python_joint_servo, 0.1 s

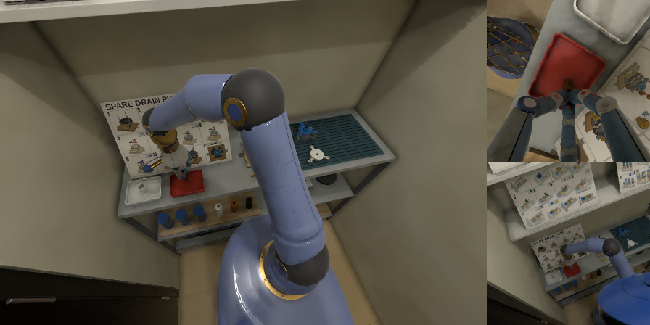R joints -19 31 26 100 -17 54 49, 427 292 77, 0 0 -100, 100 4 0, 1, tips 0 -8 146, 6 4 146, -9 5 146. Torso joints 512. Base. Head -11 55. Camera 12 138 676, 57 -11 -82, -18 -98 0
arm.servo_j([-0.323, 0.539, 0.462, 1.739, -0.289, 0.936, 0.860])
arm.gripper.move(0.001)
arm.move_thumb(0.000, -0.008, 0.146)
arm.move_index(0.006, 0.004, 0.146)
arm.move_middle(-0.009, 0.005, 0.146)
torso.move(0.512)
base.move(0.000, 0.000, 0.000)
head.move(-0.185, 0.953)

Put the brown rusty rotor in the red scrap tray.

arm.servo_j([-0.329, 0.559, 0.451, 1.758, -0.300, 0.894, 0.866])
arm.gripper.move(0.000)
arm.move_thumb(0.000, 0.000, 0.142)
arm.move_index(-0.004, -0.002, 0.140)
arm.move_middle(0.002, -0.001, 0.140)
